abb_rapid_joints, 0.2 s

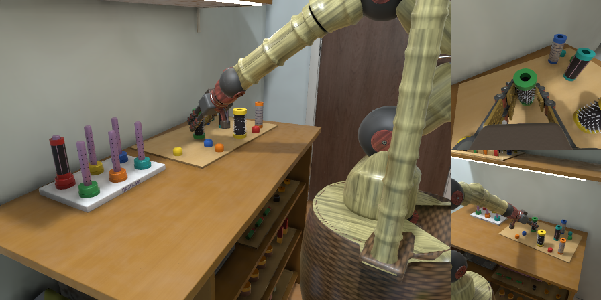R joints -5 -40 87 79 -79 20 94, 645 -42 71, 75 -28 -60, -35 -94 0, 40. Torso joints 22. Camera -102 790 390, 57 -74 -36, -80 -60 -1
MoveAbsJ [-4.9,-40.1,86.6,79.2,-78.7,20.5,93.9], vmax, fine, tool0;
g_MoveTo 39.7;
Set_torso [21.9];

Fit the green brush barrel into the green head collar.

MoveAbsJ [-5.6,-40.1,83.7,81.4,-76.5,21.2,92.0], vmax, fine, tool0;
g_MoveTo 28.6;
